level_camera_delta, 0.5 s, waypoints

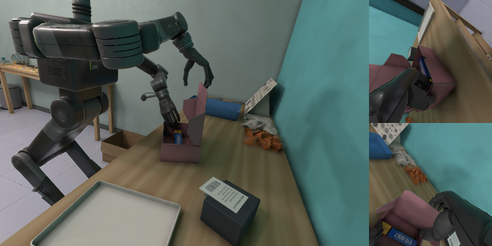R 61 120 742, 0 100 0, 100 0 7, 65, tips 15 7 124, 21 86 125, 4 87 125, -13 87 121, -27 89 109. L -19 358 847, 50 86 4, -7 0 100, 5, tips 15 -35 124, 21 -55 125, 4 -56 125, -12 -55 122, -27 -52 110. Base. Camera 423, 5 37 93, 99 -12 0

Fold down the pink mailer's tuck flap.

R431531494501500483499t500500500m500500500r500500500l500500500 L500500500500500500495t502487495i499506498m500504499r500503499l500500500 B500500500
